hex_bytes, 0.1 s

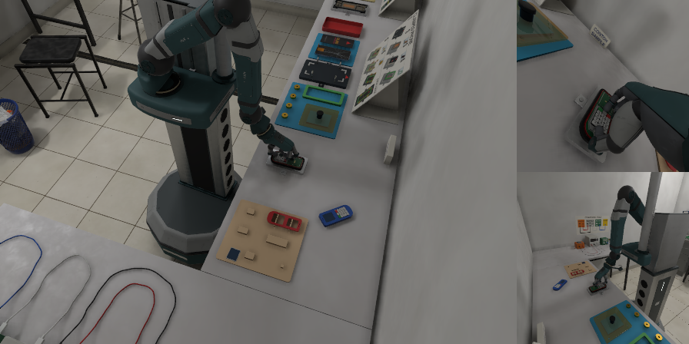R 101 1063 866, 2 100 0, 94 -2 -34, 20, tips 16 22 107, 17 70 108, 6 44 66. Base. Camera 1863, 1 80 60, 100 -1 0

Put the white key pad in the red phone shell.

8067FF801800800800D4C800800800800800800800800800800800800
